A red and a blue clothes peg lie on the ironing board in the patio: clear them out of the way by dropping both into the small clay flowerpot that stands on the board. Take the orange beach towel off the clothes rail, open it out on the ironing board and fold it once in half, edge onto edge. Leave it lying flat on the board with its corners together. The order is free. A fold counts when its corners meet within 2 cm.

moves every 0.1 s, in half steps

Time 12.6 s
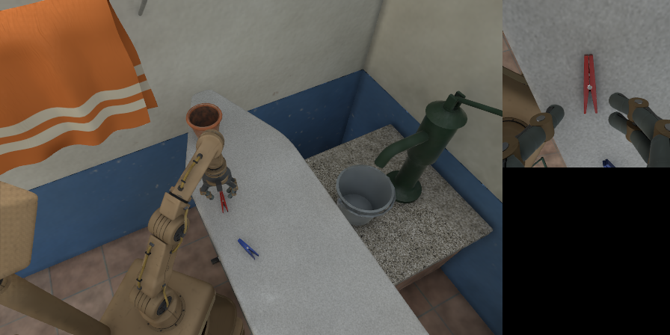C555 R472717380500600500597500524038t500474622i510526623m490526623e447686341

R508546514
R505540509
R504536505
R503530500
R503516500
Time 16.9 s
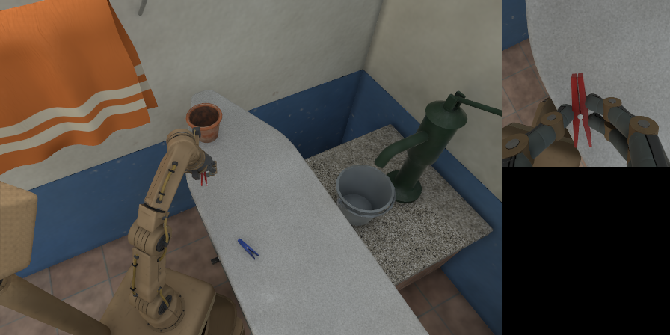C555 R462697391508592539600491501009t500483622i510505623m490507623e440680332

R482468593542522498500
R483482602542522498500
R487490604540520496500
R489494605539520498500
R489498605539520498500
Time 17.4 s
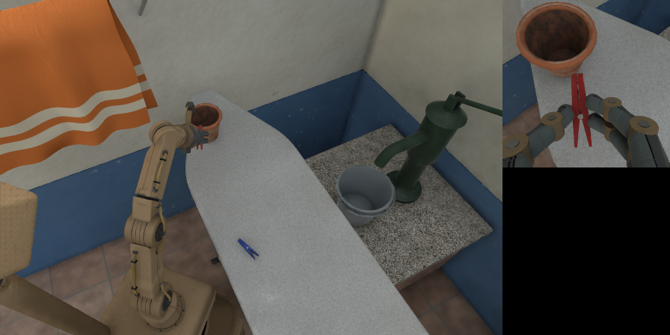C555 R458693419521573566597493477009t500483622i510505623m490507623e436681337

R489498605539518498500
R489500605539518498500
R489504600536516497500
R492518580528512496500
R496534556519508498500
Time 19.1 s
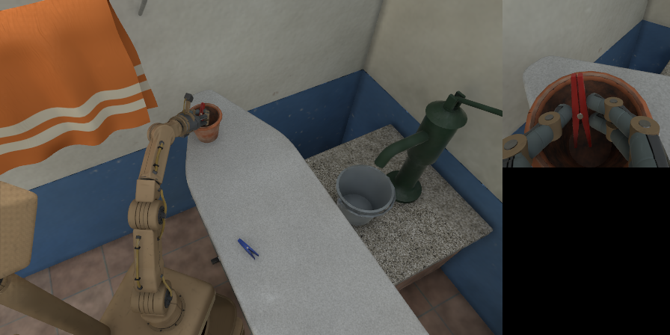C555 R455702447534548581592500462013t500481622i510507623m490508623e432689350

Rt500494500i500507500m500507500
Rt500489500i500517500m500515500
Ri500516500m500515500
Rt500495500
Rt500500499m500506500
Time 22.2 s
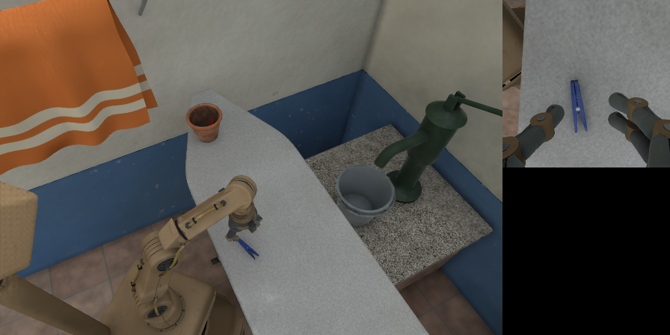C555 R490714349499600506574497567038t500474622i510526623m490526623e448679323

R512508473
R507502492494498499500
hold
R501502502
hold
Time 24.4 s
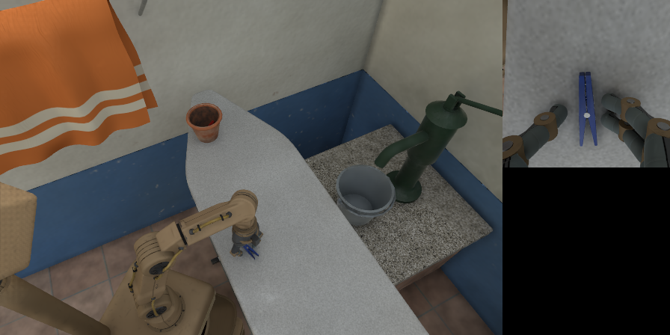C555 R491726345500600500571500570028t500477623i510519623m490518623e445678321

Rt500506499i500495500m500495500
Rt500506499i500495500m500495500
Rt500505500i500495500m500495500
Rt500505500i500495500m500495500
Rt500504500i500495500m500495500
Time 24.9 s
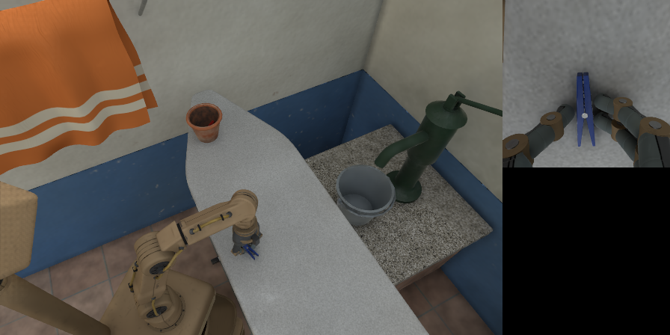C555 R491726345500600500571500570015t500483622i510513623m490512623e445678321

Rt500505500i500495500m500495500
Rt500505500i500495500m500495500
Rt500500499i500495500m500501500
Rt500505498i500497499m500496499
Rt500511496i500494497m500493497
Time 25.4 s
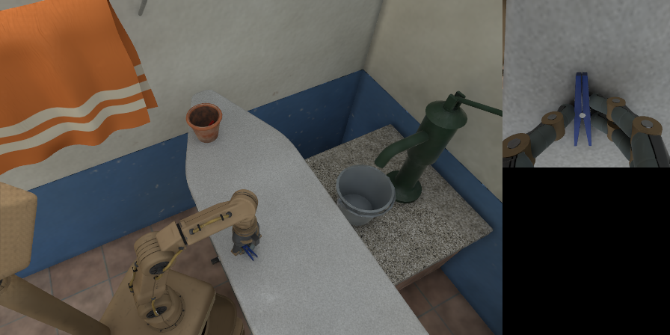C555 R491726345500600500571500570011t500484622i510508623m490509623e445678321

Rt500516494i500492496m500490496
hold
Ri500491496m500489495
Ri500490496
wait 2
R494482512507506502500
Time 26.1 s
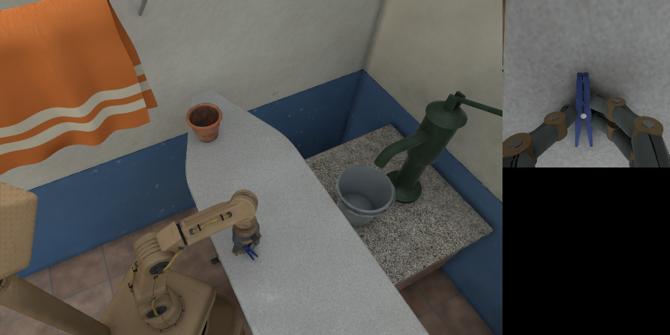C555 R491726345500600500571500570009t500486622i510509623m490509623e445678321

R486456524515514503500
R476432534521520504500
R468418543525524506500
R465414553528526506500
R465420563531528507500
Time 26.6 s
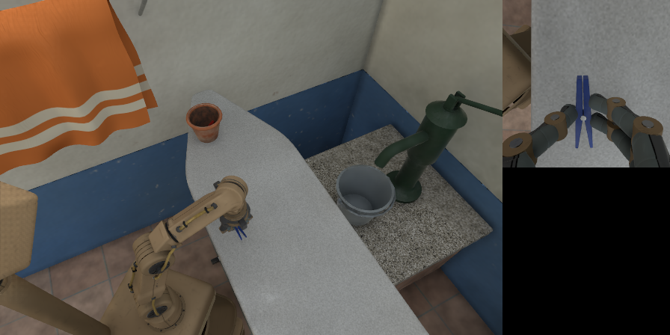C555 R484708355499598520584490554008t500486622i510508623m490509623e444678322

R464434574531530507500
R464448584532530508500
R466462593533528507500
R466474600532528505500
R467486604531530507500
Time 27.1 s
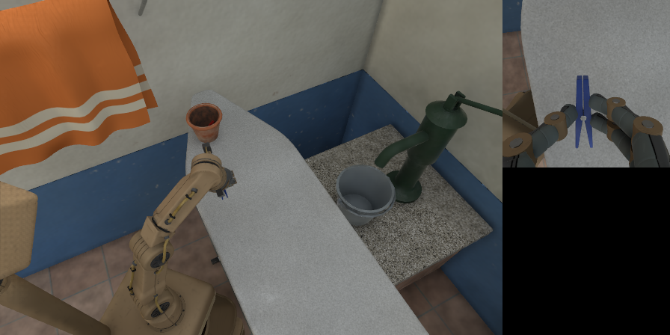C555 R474695379503588547595483525008t500486622i510508623m490509623e442678325

R470494607532528508500
R470496607533528507500
R470496607532528505500
R470496607532528505500
R470498607532528505500
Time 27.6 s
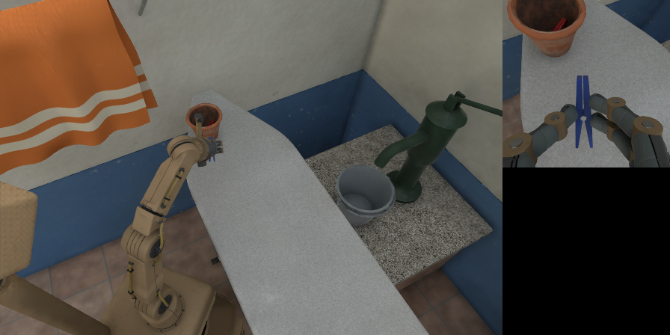C555 R465693408514573567599486494008t500486622i510508623m490509623e437678329

R470498607532528505500
R470498607532526505500
R470498607532526505500
R469502603529524505500
R475518585524518504500
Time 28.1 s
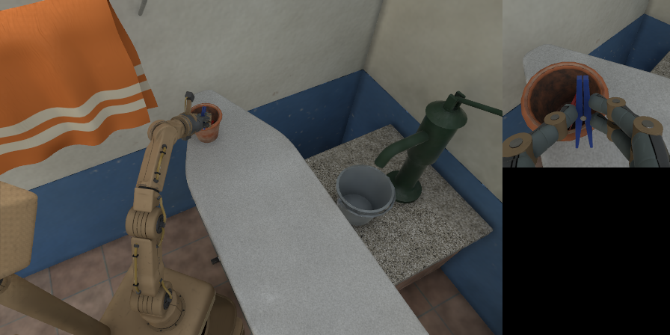C555 R457693437530554579594496467008t500486622i510508623m490509623e434685345

R485532562517512502500
R495540539508506501500
R500542520
R503528508
hold
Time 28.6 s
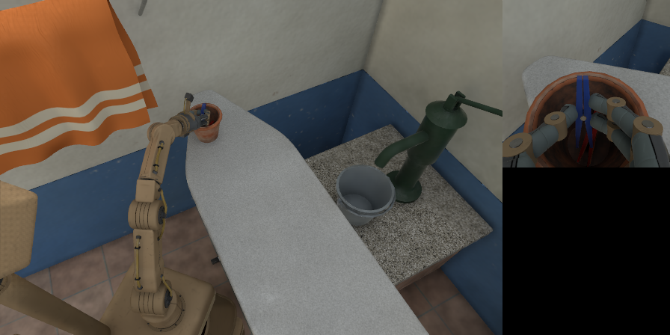C555 R455702447534549580592500461008t500486622i510508623m490509623e432689350

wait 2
Rt500507498i500495498m500494498
Rt500499500i500499500m500499500
Ri500501500m500501500
Rt500499500i500502500m500502500
Rt500499500i500503500m500503500
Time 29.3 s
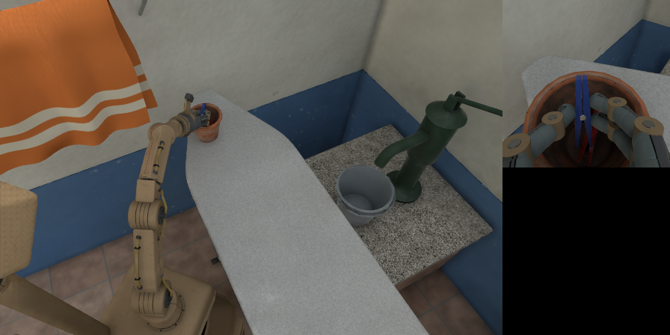C555 R455702447534549581592500461012t500484622i510510623m490510623e432689350

Rt500498500i500503500m500503500
Rt500492500i500511500m500510500
Rt500487500i500516500m500515500
Rt500483500i500519500m500519500
Rt500483500i500519500m500519500
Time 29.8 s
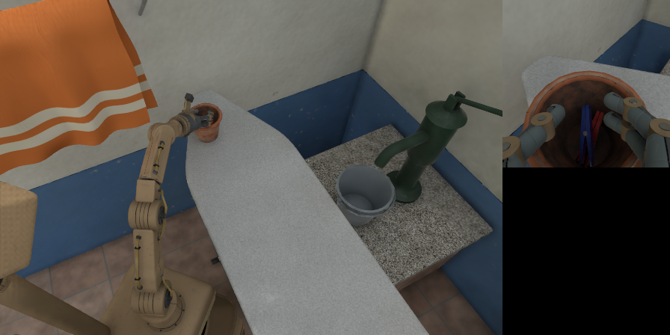C555 R455702447534549581592500461039t500472623i510525623m490524624e432689350

Rt500489500
Rt500495500
hold
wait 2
Rm500503500
R504496499501500502500
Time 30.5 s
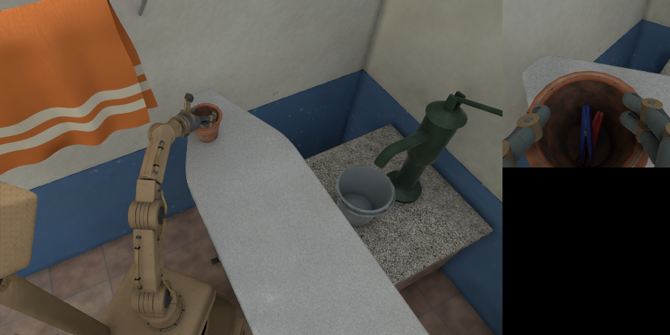C555 R455702447534549581592500461061t500461623i510537623m490536624e432689350

R508490497502498503500m500503499
R512482496502494503500
R514474492502488503500m500500499
R515470490506482501500m500499500
R513468490508476497500
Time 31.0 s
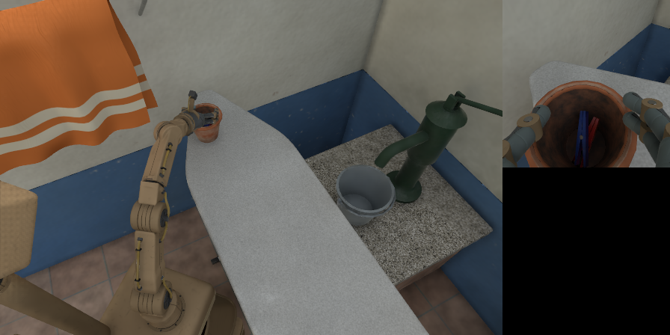C555 R457697445526547585595503470062t500461623i510537623m490538623e435687347

R511468491507474489500
R509472493509472483500
R510480490510470474500
R515484486511474466500
R516486482510478457500
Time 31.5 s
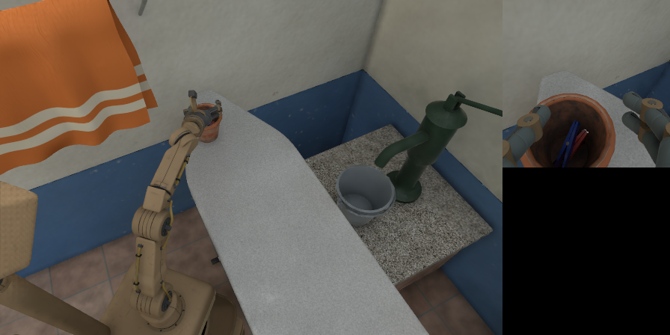C555 R460690443511536593599484495062t500461623i510537623m490538623e438683341

R517490476506480449500
R518494468503484439500
R518496461499488430500
R511498453495490422500
R505502448491490418500
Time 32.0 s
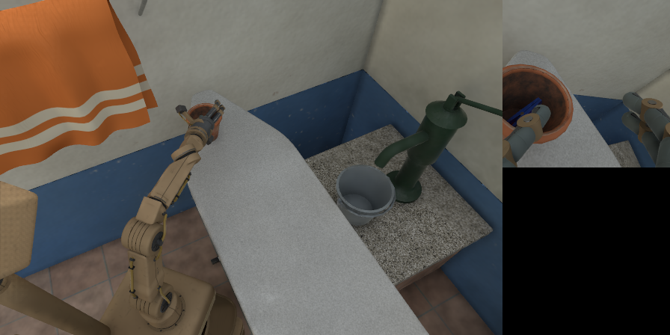C555 R464688433516527595572431507062t500461623i510537623m490538623e436678330

R499506447489490412500
R495508448487490406500
R494506459486492417500
R495504474490494442500
R498504484494496459500
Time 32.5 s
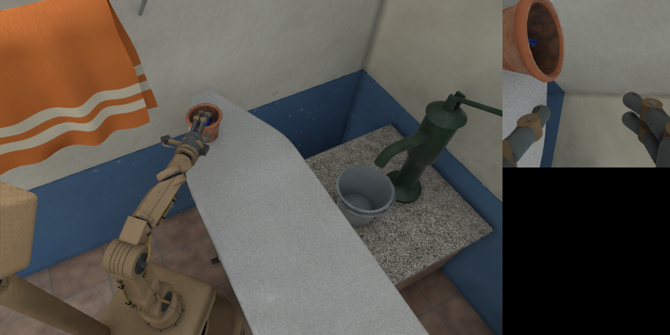C555 R462688421527520594504402519062t500461623i510537623m490538623e431676317

R501504492496498478500
hold
R503502500499500498500
hold
R503500500
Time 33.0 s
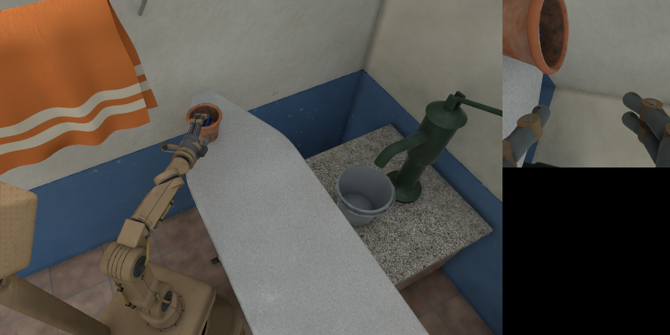C555 R461689420528519594493403521062t500461623i510537623m490538623e430676316

hold
hold
R505494496500500477500
R505486491500500452500
R499488486499502440500
R491494482496502440500
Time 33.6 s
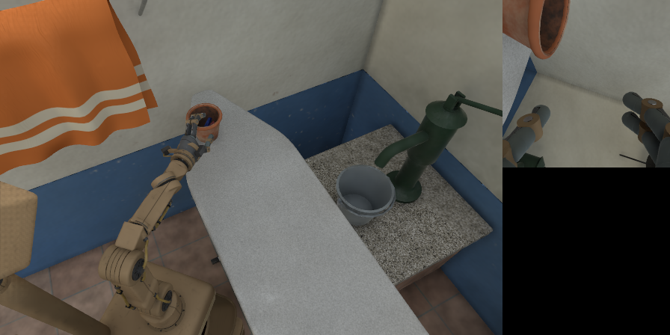C555 R461687418533510594465409522062t500461623i510537623m490538623e430676313

R484498480495502438500
R476500479495504435500
R467500477495506432500
R462496477495508432500
R455486475497514431500
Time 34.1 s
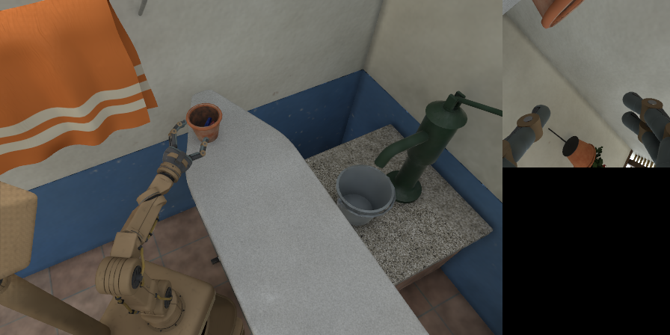C555 R453685411538492592420448528062t500461623i510537623m490538623e430676308

R450478468498518433500
R448474462498524436500
R445470456498528436500
R447472452493532439500
R448474449490534445500
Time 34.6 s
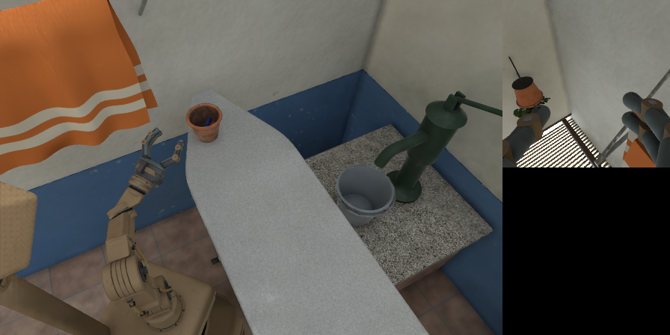C555 R439679401546471584412498547062t500461623i510537623m490538623e432676308

R452480451489532450500
R458484456488526456500
R470488468491520469500
R482492481494514482500
R492496493495506491500
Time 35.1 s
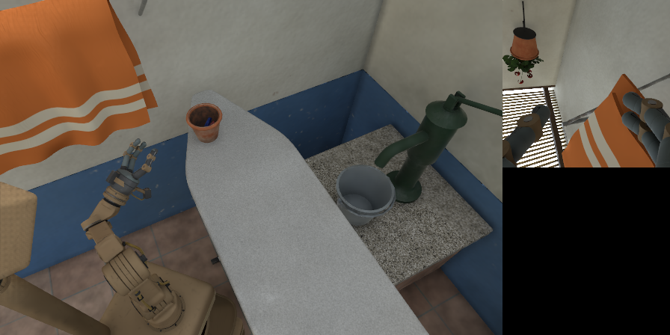C555 R428674389552460575434537565062t500461623i510537623m490538623e432676311

R499498498
hold
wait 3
R504500502
R505500503
hold
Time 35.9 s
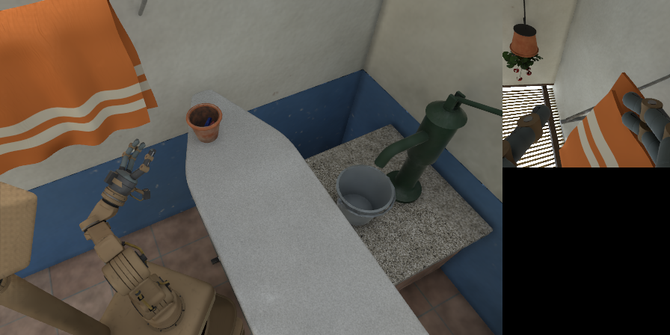C555 R427674389552460575435538565062t500461623i510537623m490538623e433676311

hold
R501500502
hold
R497498510t500504500i500495500m500495501
R491494525
R484492535497502500500i500495500m500495500
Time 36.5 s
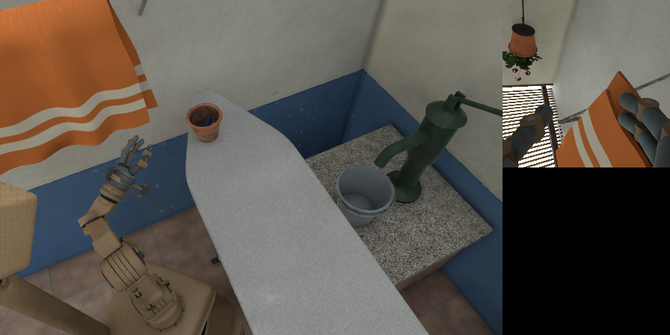C555 R425673392552460575435539565055t500464623i510534623m490534624e431676313

R481492540t500504500i500496500m500496500
R481488540496500498500t500500499i500499500m500499500
R484480535494500499500t500505499i500496499m500496499
R490472526t500502500i500498500m500498500
R495468517497500500500t500504500i500497500m500497500
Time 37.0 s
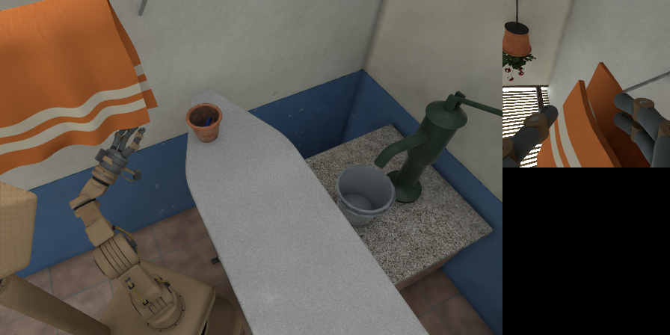C555 R421668401553462576436541565047t500468622i510530623m490530623e425676319

R500466513t500501500i500500501m500500501
R500466510i500501500m500501500
R501476507499500498500i500501500m500501500
R502490503t500499500
hold
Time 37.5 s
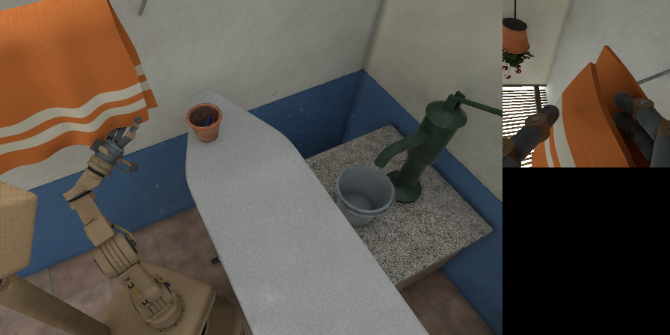C555 R420661403553463576436542565047t500469622i510530623m490530623e425676319

R503500500
hold
hold
hold
Rt500503500i500497500m500497500
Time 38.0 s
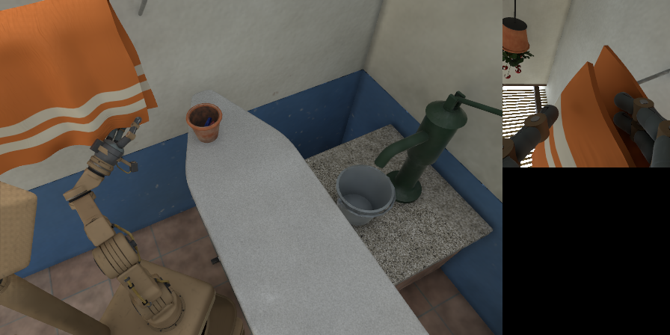C555 R420661403553463576436542565047t500469622i510530623m490530623e425676319

Rt500505500i500495500m500495500
Ri500495500m500495500
Rt500505500i500495500m500495500
Rt500505500i500495500m500494500
Rt500505500i500495500m500494500
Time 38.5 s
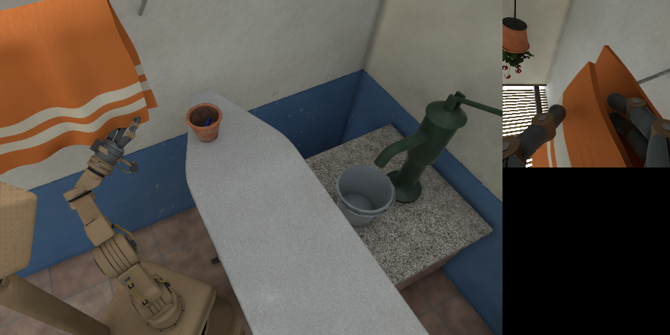C555 R420661403553463576436542565033t500476622i510523623m490523623e425676319

Rt500505500i500495500m500494500
Rt500505500i500495500m500494500
Rt500505500i500495500m500494500
Rt500505500i500495500m500494500
Rt500505500i500495500m500494500
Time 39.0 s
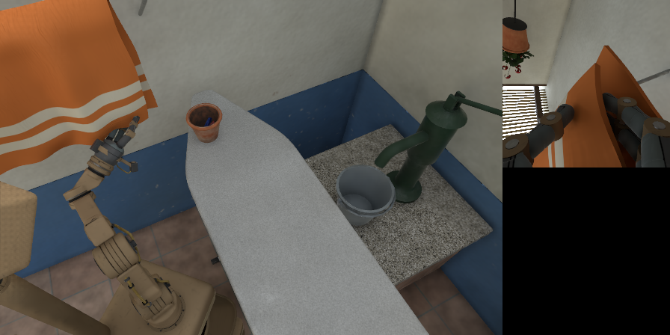C555 R420661403553463576436542565018t500483622i510516623m490515624e425676319

Rt500505500i500495500m500494500
Rt500505500i500494500m500494500
Rt500505500i500494500m500494500
Rt500505500i500494500m500494500
Rt500505500i500494500m500494500
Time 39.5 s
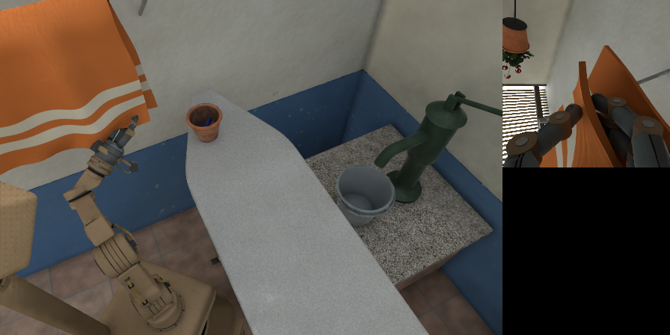C555 R420661403553463576436542565004t500490623i510509624m490507624e425676319

Rt500505500i500494500m500494500
Rt500506499i500493499m500493499
Rt500502499i500492499
Ri500491498m500493498
Rt500517492i500488494m500487493
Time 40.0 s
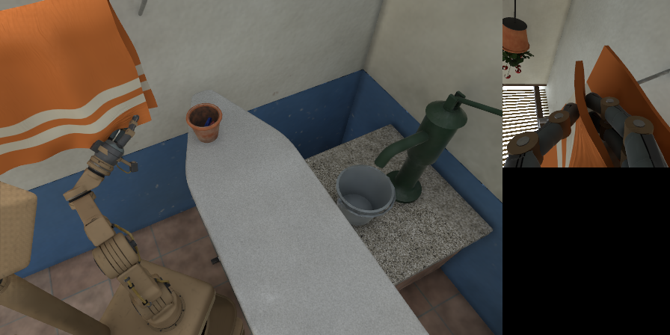C555 R420661403553463576436542565003t500488624i510505625m490504625e425676319

Rt500529484i500480488m500478488
Rt500536475i500474482m500472481
hold
Rm500473482
hold
Ri500475484
hold
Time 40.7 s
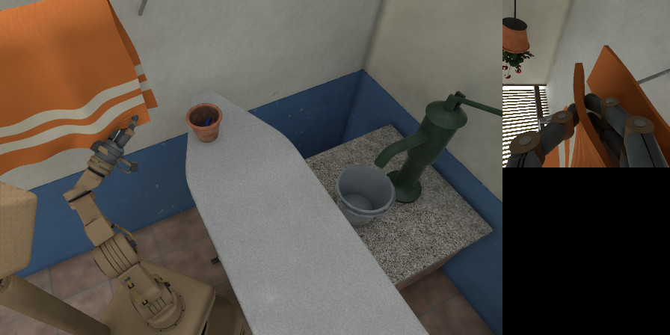C555 R420661403553463576436542565000t500491623i510504624m490503624e425676319

hold
hold
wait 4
R504500502500500503500
R511494504505504509500
R519488505511508517500
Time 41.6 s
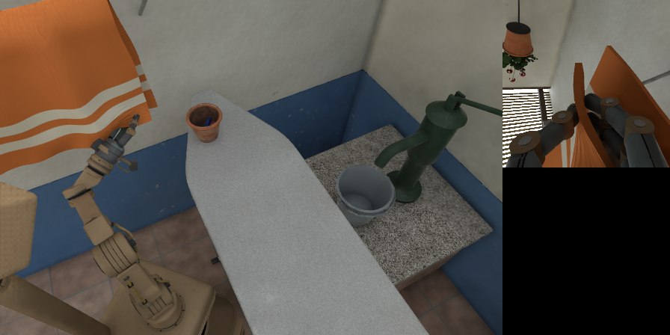C555 R422660403556463574436537567000t500491623i510504624m490503624e424676320

R530484509521514530500
R539480510529522541500
R541484511536526546500t500532477
R540492509540526545500
R539508508544526537500
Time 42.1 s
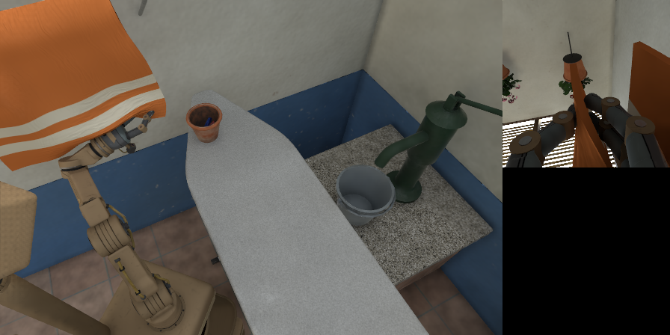C555 R432657405582471549447490584000t500492622i510505624m490503624e416681332

R541526506545526525500
R548544503545524513500i500474483
R555554495548522506500
R558548477552520521500
R559536462554516536500
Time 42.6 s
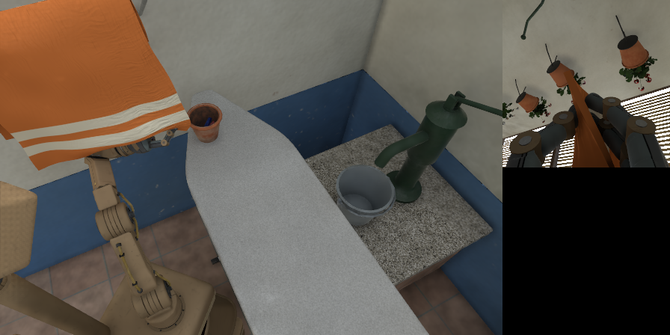C555 R446669402595472516471444577000t500493622i510506624m490502624e415687344

R546526464543510535500
R528518478530508525500
R513512490517504515500
hold
Rt500530479
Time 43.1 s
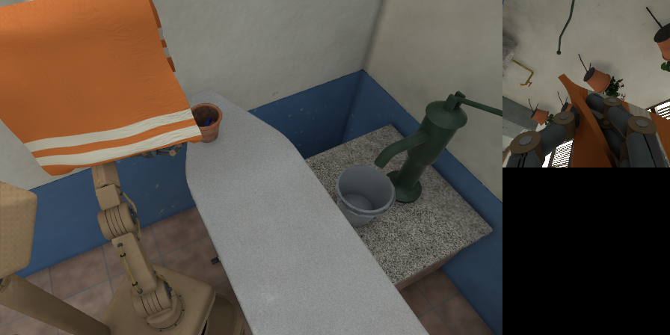C555 R451673397599485507484426566000t500494621i510506624m490502624e416687344

hold
hold
hold
hold
hold
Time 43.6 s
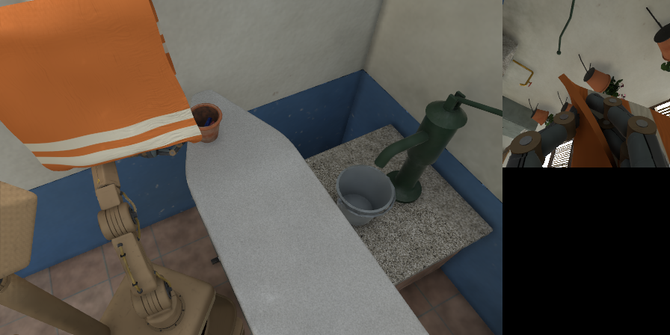C555 R451673397599485507484426566000t500494621i510507624m490502624e416687345

hold
hold
hold
hold
hold
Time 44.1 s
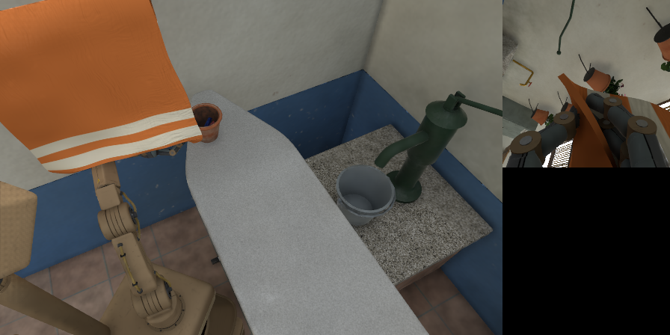C555 R451673397599485507484426566000t500494621i510507624m490502624e416687345

hold
hold
hold
hold
hold
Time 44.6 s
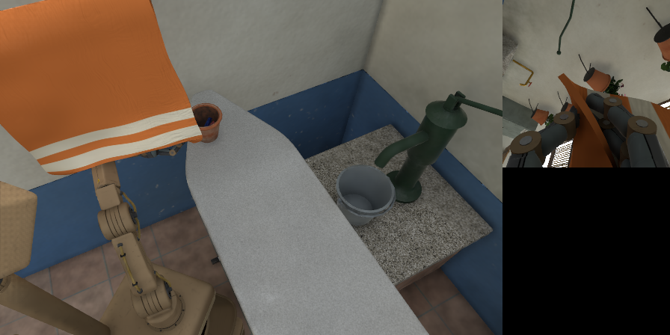C555 R451673397599485507484426566000t500494621i510507624m490502624e416687345

hold
hold
hold
hold
hold
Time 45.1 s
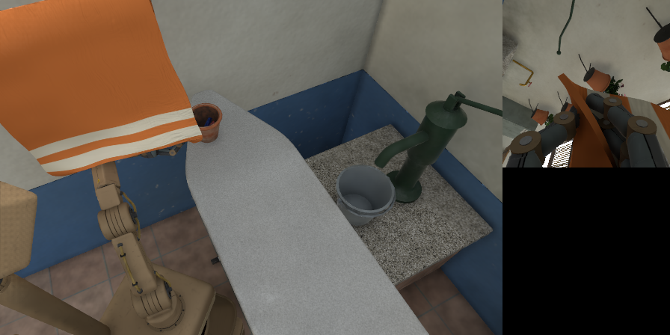C555 R451673397599485507484426566000t500494621i510507624m490502624e416687345

hold
hold
hold
hold
hold
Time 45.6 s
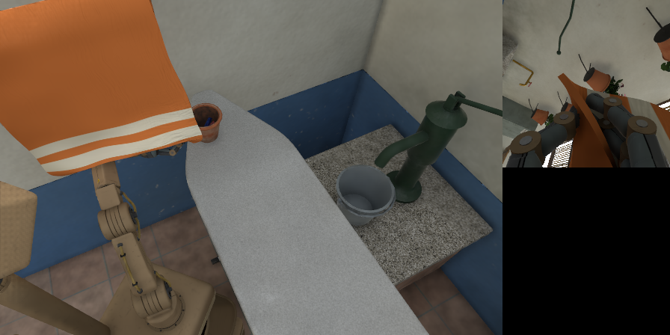C555 R451673397599485507484426566000t500494621i510507624m490502624e416687345

hold
hold
R514474476521504511500
R526446452544506521500
R530436441556502520500
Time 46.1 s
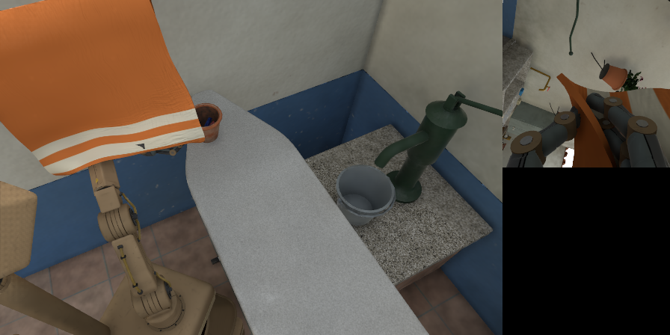C555 R454665390600494503494413548000t500494621i510507624m490502624e417685343

R532434440560496512500
R533426441561484500500
R534422446561474490500
R527430456561474490500m500476484
R518446471559478494500
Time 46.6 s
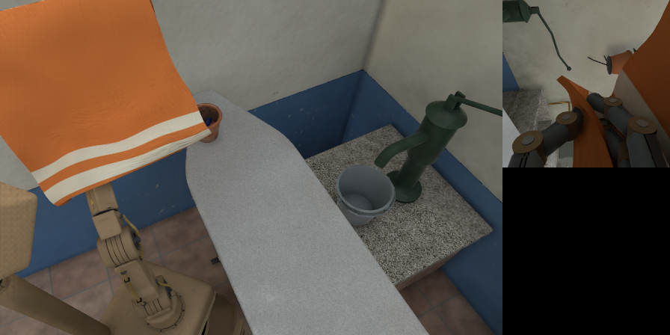C555 R461646376598488517489401490000t500496621i510507624m490499622e425677325

R512468483562486502500t500527480
R511484489566494509500m500478485
R514492489570502511500
R517496486574506513500
R519500482578508512500m500480486
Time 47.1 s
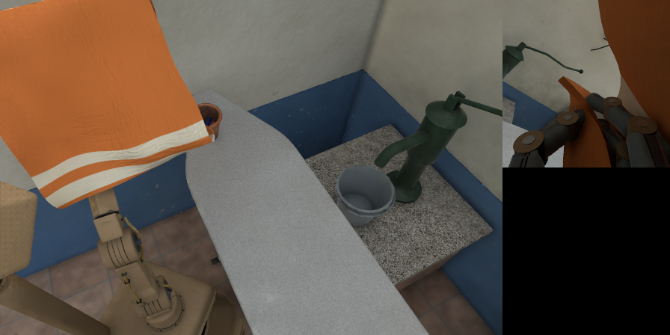C555 R464642372599487509497428431000t500498620i510506624m490496621e426677324

R520502480580510511500
R521504478580512508500m500481487
R520506480581514506500
R518508481576514504500
R516510482572516502500
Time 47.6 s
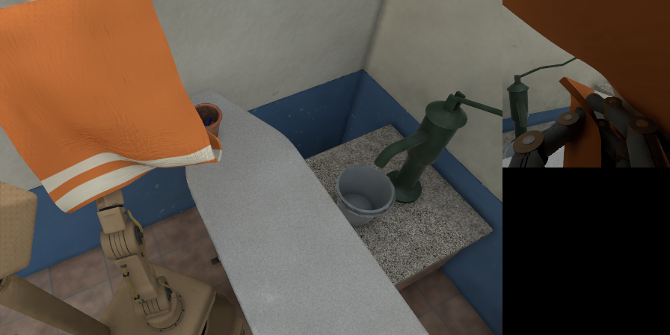C555 R469643365599493489489493401000t500498620i510506624m490496621e425678329

R515510483564516501500
R512510486556514500500
R509510488546510497500
R508508491536508497500
R506504495523506500500
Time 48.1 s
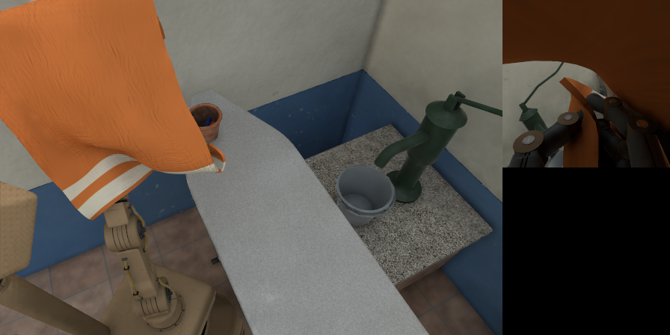C555 R471646362597499477479535409000t500498620i510506624m490497621e425680334

R504502499510504500500
hold
hold
hold
hold
